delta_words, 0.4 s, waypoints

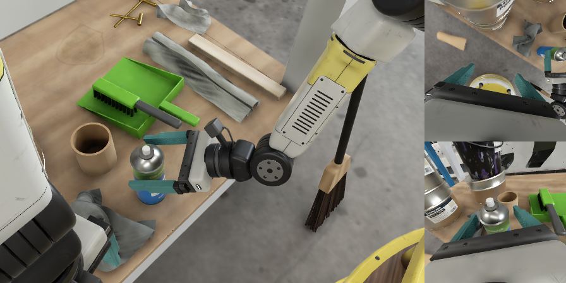R -88 693 394, -91 38 16, 17 0 99, 95. L -121 509 94, 0 100 0, 43 0 90, 110. Camera 825, 6 84 54, 100 -7 0

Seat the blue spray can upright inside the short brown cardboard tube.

R right 0 close 67 L right 0 tipaway 0
